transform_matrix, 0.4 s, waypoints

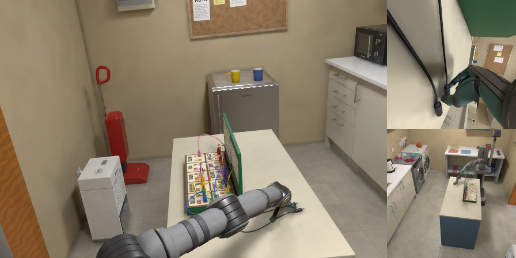R 576 -484 11, 21 -67 -71, 96 29 0, 11, tips 12 23 104, 13 56 106, 5 37 62. Base. Camera -455 -177 756, 93 2 -37, -1 -100 -9
matrix: -0.208 0.956 0.208 0.576 0.677 0.295 -0.675 -0.484 -0.706 0.001 -0.708 0.011; gripper: 0.011; thumb: 0.012 0.023 0.104; index: 0.013 0.056 0.106; middle: 0.005 0.037 0.062
base: 0.000 0.000 0.000

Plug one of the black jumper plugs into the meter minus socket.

matrix: -0.209 0.956 0.208 0.577 0.677 0.295 -0.674 -0.483 -0.705 0.000 -0.709 0.009; gripper: 0.001; thumb: 0.013 0.029 0.104; index: 0.014 0.047 0.105; middle: 0.005 0.036 0.061
